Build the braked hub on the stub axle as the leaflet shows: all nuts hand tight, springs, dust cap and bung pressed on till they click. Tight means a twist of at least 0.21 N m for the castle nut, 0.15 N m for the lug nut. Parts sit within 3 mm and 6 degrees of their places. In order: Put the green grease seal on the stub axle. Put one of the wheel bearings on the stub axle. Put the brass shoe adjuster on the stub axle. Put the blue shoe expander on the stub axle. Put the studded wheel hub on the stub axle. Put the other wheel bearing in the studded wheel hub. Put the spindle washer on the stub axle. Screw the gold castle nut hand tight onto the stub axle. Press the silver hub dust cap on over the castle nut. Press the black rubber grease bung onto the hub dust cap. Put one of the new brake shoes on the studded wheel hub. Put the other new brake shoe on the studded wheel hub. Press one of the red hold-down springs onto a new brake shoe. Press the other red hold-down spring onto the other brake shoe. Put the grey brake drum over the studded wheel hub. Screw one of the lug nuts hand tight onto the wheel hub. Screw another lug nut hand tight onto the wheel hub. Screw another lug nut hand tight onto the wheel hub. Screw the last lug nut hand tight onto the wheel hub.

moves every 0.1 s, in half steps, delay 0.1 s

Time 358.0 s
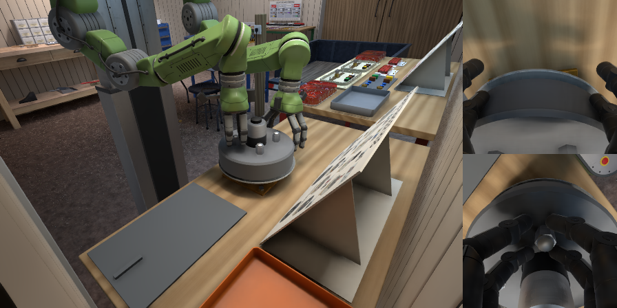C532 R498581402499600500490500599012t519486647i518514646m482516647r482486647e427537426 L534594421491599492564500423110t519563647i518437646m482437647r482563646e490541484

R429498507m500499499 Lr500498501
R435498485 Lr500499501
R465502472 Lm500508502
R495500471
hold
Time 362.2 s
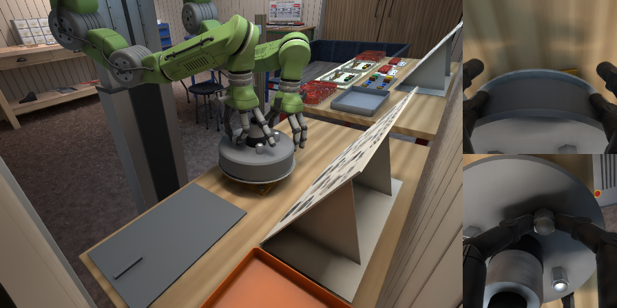C532 R502581404500600500440500580013t519491645i518520646m482601630r482399631e430535426 L534594421491599492564500423110t519563647i518437646m482437647r482563646e490541484

Rt499530482 Lr500498501
Rt499530481 Lm500508502
R493500505502500500500t500530480
hold
hold
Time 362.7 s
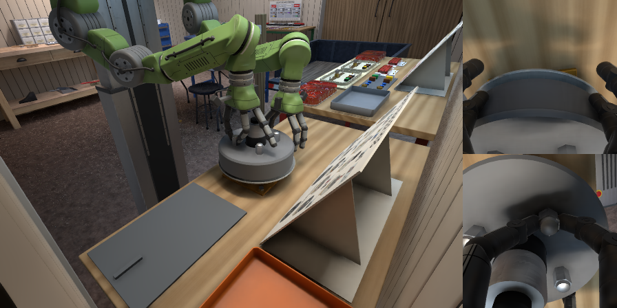C532 R503581403500600499439500580013t518495646i518524647m482601630r482399631e430535426 L534594421491599492563500423110t519563647i518437646m482437647r482563647e490541484

R491500505502516500500 Lm500508501
R492500501500532500500
R494500499500540500500
R494500499502538500500
R494500503502526500500 Lr500499500
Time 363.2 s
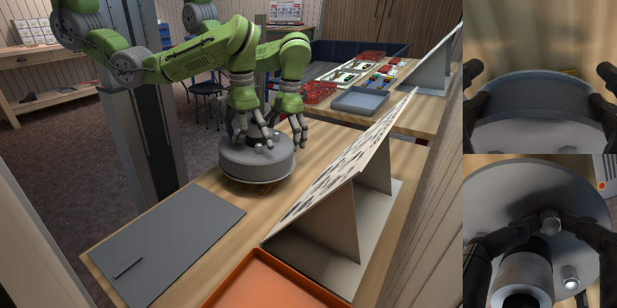C532 R503581403500600499454501589013t517496645i518525647m482601630r482399631e430536426 L534594421491599492563500422110t519563647i518437646m482438647r482562647e490541484

R493500505 Lm500505501
hold
hold
R494500503502514500500 Lm500504501
R492500501502528500500
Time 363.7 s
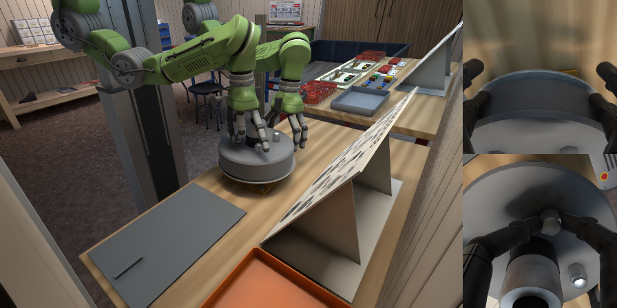C532 R503581402500600500463500593013t517497645i518525647m482601630r482399631e431536425 L534594421491599492563500422110t519563647i518437646m482439647r482563647e490541484

R492500501500534500500 Lr500499500
R492500501500534500500 Lm500504501
R492500501500532500500 Lm500504501
R492500501502532500500 Lm500503501
R494500503502522500500
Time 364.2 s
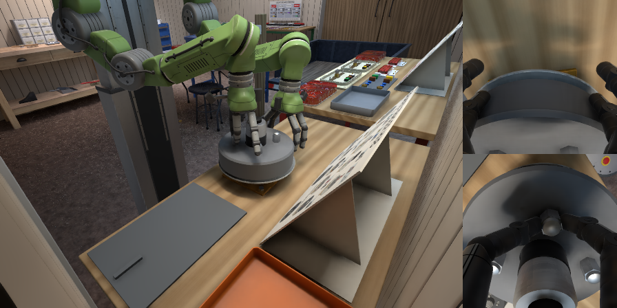C532 R502581401500600500487500599013t516497645i518526647m482601630r482399631e431537425 L534594421491599492563500422110t519563647i518437646m482438647r482563647e490541484

hold
hold
R495500506500494500500e498492502 L499498508498496504500e500502498
R495500506500486500500e500494502 L508496519497494506500e507498507
R496500504500482500500 L525496531
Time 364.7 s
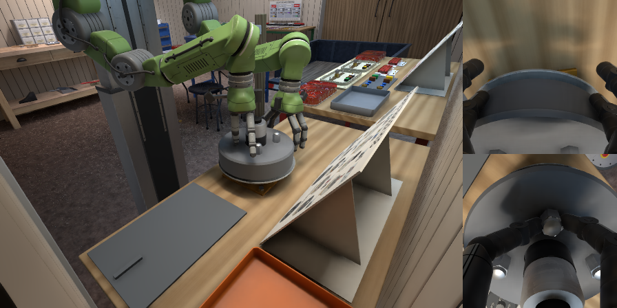C532 R502581401500600500494500600013t516498645i518526647m482601630r482399631e431537425 L534594421490599492563500423110t519563647i518437646m482438647r482563646e490541485

R498500504500480500500 L540494540m500499500r500501500
R496500504500480500500 L555484548m500497499r500501500
R496498504500482500500 L565470555
R494500501500488500500 L565454555
L559440550m500499500
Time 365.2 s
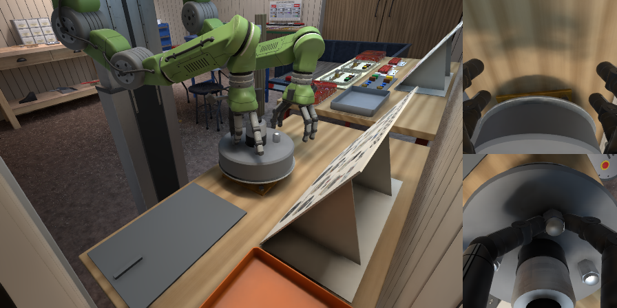C532 R503581401500600500477500597013t517499644i518528647m482601630r482399631e431536425 L545591432489599490565500424110t519563647i518437646m482438647r482563647e494539488

L552428544
L544426539
L535436532
L524452523
L511472513
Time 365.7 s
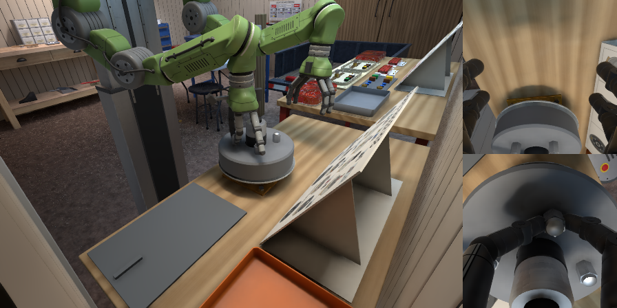C532 R503581401500600501475499597013t518500644i518528647m482601630r482399631e431536425 L559574443489599490565500424110t519563647i518437646m482437647r482563647e502531489

L502488504
hold
hold
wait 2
L494496499
hold
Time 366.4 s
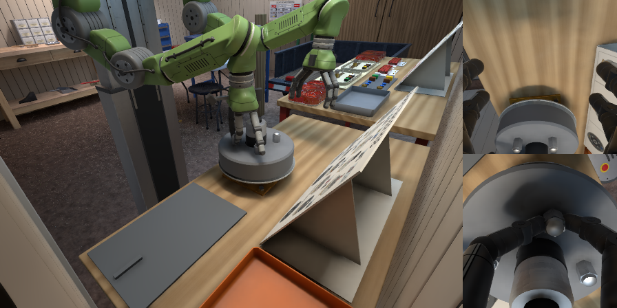C532 R503581401500600501475499597013t518500644i518528647m482601630r482399631e431536425 L561571445489599491565500424110t519563647i518437646m482437647r482563647e503529489

L494496499
hold
hold
R494498499
R496498496
R497500494
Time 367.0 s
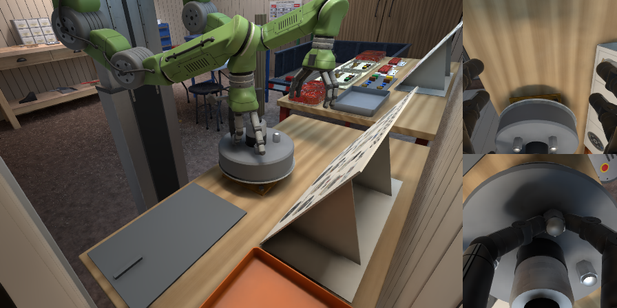C532 R503581401500600501475499597013t518500644i518529647m482601630r482399631e431536425 L561571444489599491565500424110t519563647i518437646m482437647r482563647e503529489

R497498492
R497498492
R497498492
hold
hold
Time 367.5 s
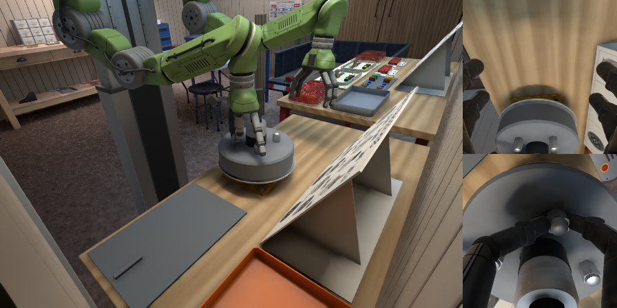C532 R503581400499600501475499597013t518504642i518532648m482601630r482399631e432536424 L560571445489599491565500424110t519563647i518437646m482437647r482563647e503529489

hold
R499500492
R499500490
R499498488
R499498488t500521483i500465490
R499498488t500521483
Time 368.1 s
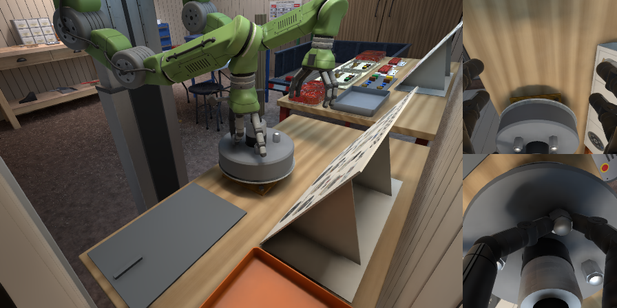C532 R503581400499600501475499597013t518506641i518535648m482601630r482399631e433535424 L560571445489599491565500424110t519563647i518437646m482437647r482563647e503529489

R499498488t500521483
Rt500521483i500461489
Rt500520482i500459488
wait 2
Rt500479509i500514501m500489508r500510508
Rt500472509i500523498m500481513r500518512
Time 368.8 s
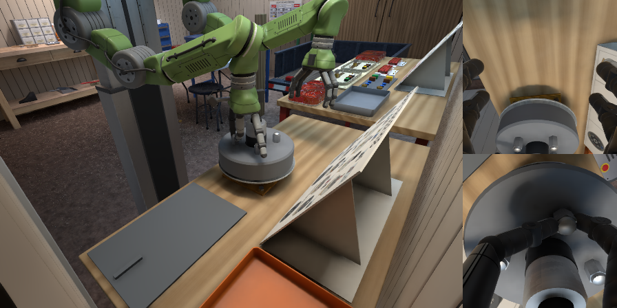C532 R504581399499600502475498597013t517510639i518539648m482601631r482399631e433535423 L560571445489599491565500424110t519563647i518437646m482437647r482563647e503529489

Rt500465512i500523498m500482512r500517511
R498500498t500462507i500523496m500486508r500512507
Rt501466502i500508499r500508504
Rt501471498i500500499
Rt501475494i500495500
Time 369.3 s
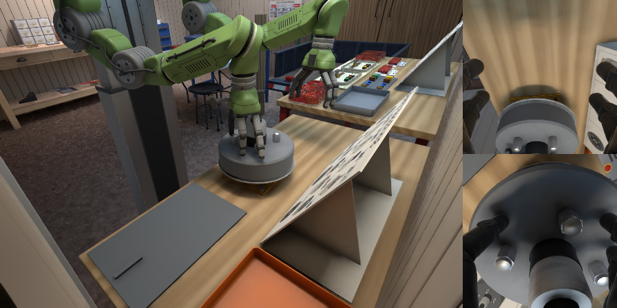C532 R504581397500600500475499597094t518457652i518566646m482579645r482420644e433535423 L560571444489599491565500424110t519563647i518437646m482437647r482563647e503529489

hold
Rt500493497i500498500
Rt500500499
hold
hold
R474490497500498498500t500498501i500502501m500490502r500510502e484510502
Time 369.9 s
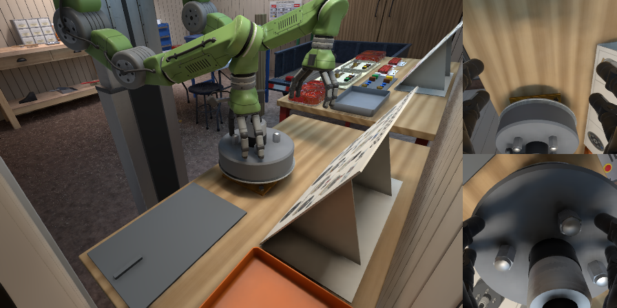C532 R504581397500600500475500597106t518439646i518561646m482579645r482421645e433535423 L560571444489599491565500424110t519563647i518437646m482437647r482563647e503529489

R451482491500496498500m500484502r500516502
R436486481503490494500t500506502i500486502m500482505r500518505
R431498471503484490500t500498500i500500499m500500499r500500499
R431510465503480490500t500498499i500503499m500500499r500501499
R439520466503480490500t500505501i500490501m500487501r500514501
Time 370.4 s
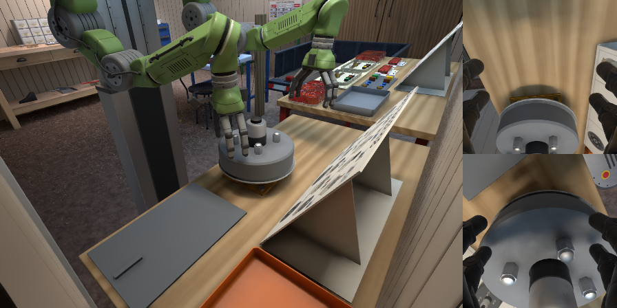C532 R493579394504600502468500595099t518441648i518555648m482563649r482437649e423538425 L560571445489599491565500424110t519563647i518437646m482437647r482563647e503529489

R460540478503480490500t500526501i500462499m500459500r500541500
R481560490503482490500t500498499i500504499m500501499r500498499
R498560500503488492500
R506546505500494496500i500525498m500525496
R511524509500498498500m500510498
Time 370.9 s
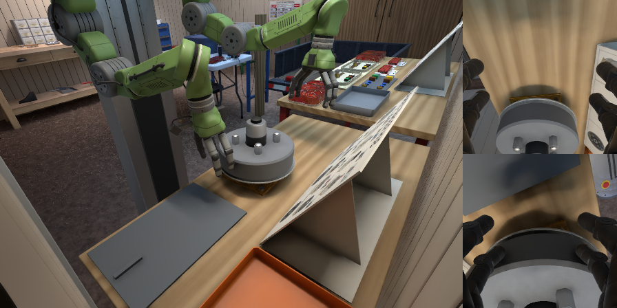C532 R484589388511599506454500589082t518447648i518545649m482547649r482453649e414543427 L560571444489599491565500424110t519563647i518437646m482437647r482563647e503529489

R515508512t500499500
R515500510
R515498510m500499500
R515496510
R517496510
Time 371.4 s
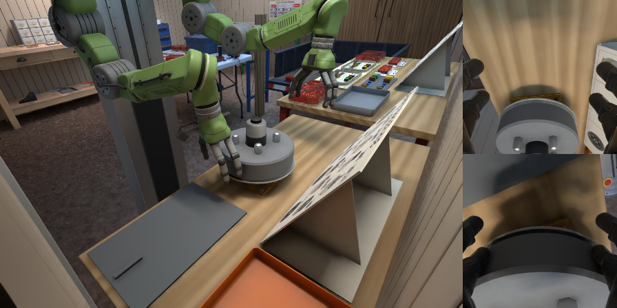C532 R488594390512599507453500588110t518437647i518563647m482564646r482436646e416544427 L560571444489599491565500424110t519563647i518437646m482437647r482563647e503529489

R517496508500496500500
R516496504500492500500m500497501r500502501
R514496501500492498500r500505501
R514496501500492498500m500493502r500507502
R512496501500492498500m500491502r500508502
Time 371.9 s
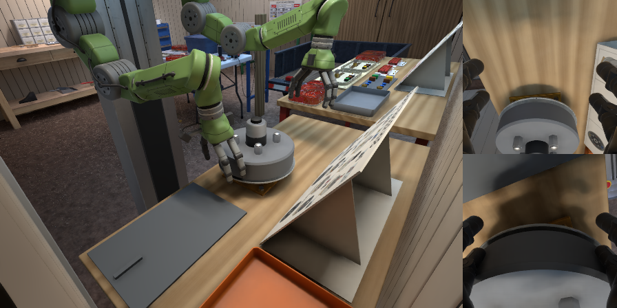C532 R489594390512599507449500586110t518437647i518563647m482568645r482432645e417543426 L560571444489599491565500424110t519563647i518437646m482437647r482563647e503529488

R512494501500492498500m500490503r500510502
R512494503m500488503r500511502
R512496505500496500500m500487503r500512503
Rm500486503r500512503
R509494507m500484503r500513503
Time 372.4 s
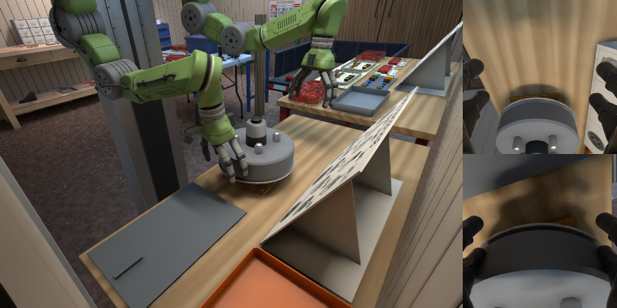C532 R490594389511599508445500584110t518437647i518563647m482569645r482433645e419543425 L560571444489599491565500424110t519563647i518437646m482437647r482563647e503529489

Rm500483503
R510496505500496498500m500482503r500514503
R512496503500494498500m500481503r500515503
R512496503500492500500m500480503r500516503
R512496503500492500500m500480504r500516503
R512496505m500480504r500516503
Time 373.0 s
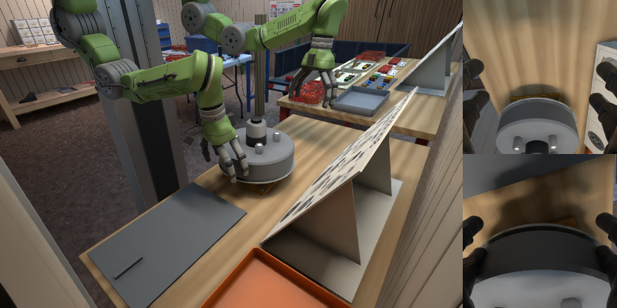C532 R490594388511599508443500582110t518437647i518563647m482567645r482434646e419543425 L560571444489599491565500424110t519563647i518437646m482437647r482563647e504529489

Rm500480504r500516503
Rm500479503r500516503
Rm500478503r500517503
Rm500478503
R511496507500496498500m500477503
R514496505500492498500r500518503
R514496505m500476503
R510496505
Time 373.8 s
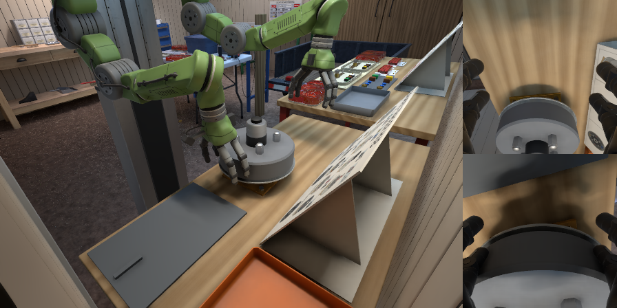C532 R491594387511599508441500580110t518437647i518563647m482565646r482435646e420543424 L560571444489599491565500424110t519563647i518437646m482437647r482563647e504529489

R502496502m500476503r500519502
R494496499m500476503
R490496495
R485496490
R472496481m500486501r500511502
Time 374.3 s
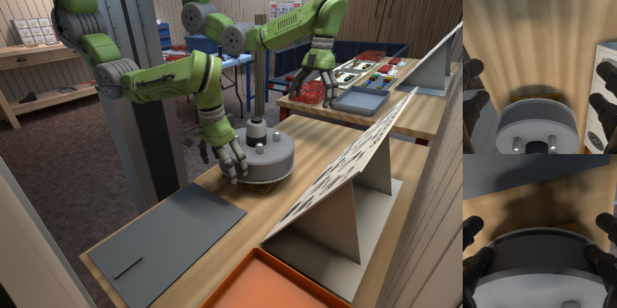C532 R490594386511599508439500579110t518437647i518563647m482557648r482440647e419543424 L560571444489599491565500424110t519563647i518437646m482437647r482563647e504529489

R457494469m500492500r500506501
R440484458m500507499r500492499
R429470450m500517498r500486498
R427456450m500517498r500487498
R432442453m500512498r500492499
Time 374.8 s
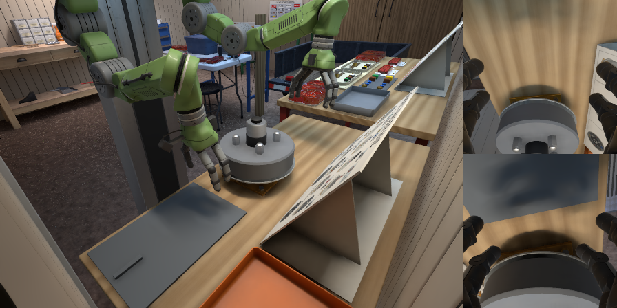C532 R478591377512599508439501579110t518437647i518563647m482551648r482445648e415542425 L560571444489599491565500424110t519563647i518437646m482437647r482563647e503529489

R442430458m500506499
R449426465
R459436472
R468452479
R483474490
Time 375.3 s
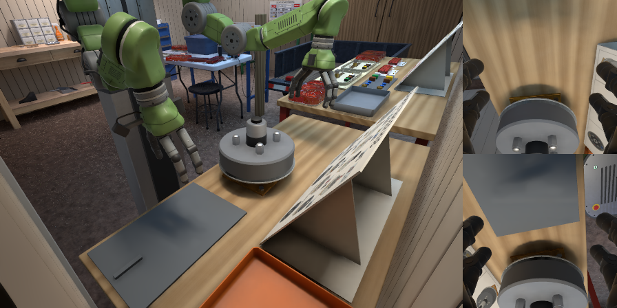C532 R464574367512599508439501579110t518437647i518563647m482563647r482438647e414534422 L560571444489599491565500424110t519563647i518437646m482437647r482563647e503529489

R492490497
hold
hold
hold
hold
R500498502
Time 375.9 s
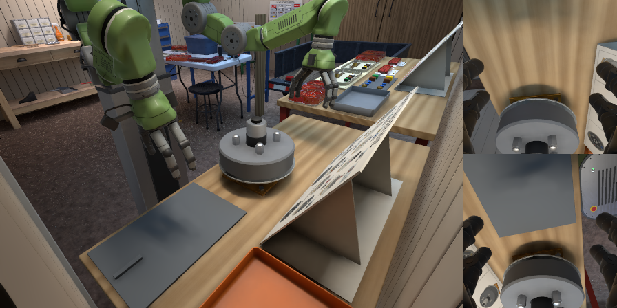C532 R462571365512599508439500579110t518437647i518563647m482563647r482438647e414532421 L560571444489599491565500424110t519563647i518437646m482437647r482563647e503529489

hold
R500500502
R500500502
hold
hold
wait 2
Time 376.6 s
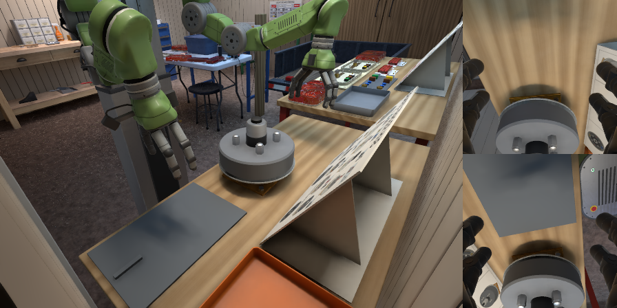C532 R462571365511599508439500579110t518437647i518563647m482563647r482438647e414532421 L560571444489599491565500424110t519563647i518437646m482437647r482563647e503529489

hold
hold
hold
hold
hold
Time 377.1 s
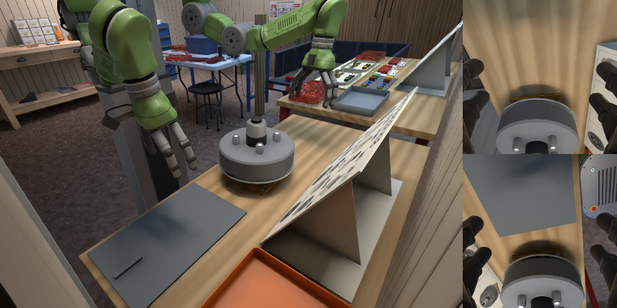C532 R462571365512599508439501579110t518437647i518563647m482563647r482438647e414532421 L560571444489599491565500424110t519563647i518437646m482437647r482563647e503529489

done
